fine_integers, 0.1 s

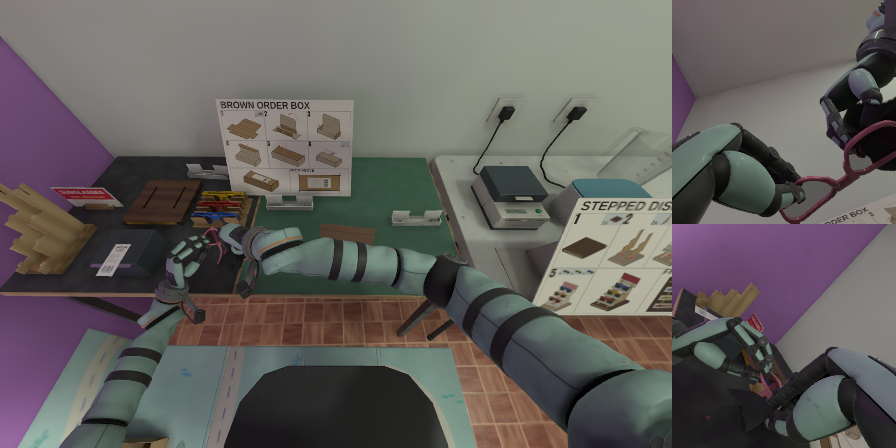R 417 236 884, 18 40 -90, 56 71 43, 0, tips 12 33 104, 19 42 105, 4 41 105. L 436 307 873, 83 -56 2, -5 -11 -99, 0, tips 13 -34 105, 18 -44 106, 4 -45 105. Base. Head 0 45. Camera 150 0 1340, 59 0 -81, 0 -100 0
41695,23574,88383,9488,28676,6895,0,1153,3288,10405,1861,4193,10541,394,4116,10547,43573,30666,87278,-9675,15885,-17244,0,1340,-3370,10453,1789,-4352,10557,367,-4510,10530,0,0,0,14,7859

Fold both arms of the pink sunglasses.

41775,24255,88057,9486,28683,6863,0,1387,4226,10077,1663,3239,10193,420,3686,10390,43605,30720,87314,-9677,15874,-17267,58,1889,-6092,9046,1579,-2477,9582,376,-3614,10082,1,8,-2,17,7855
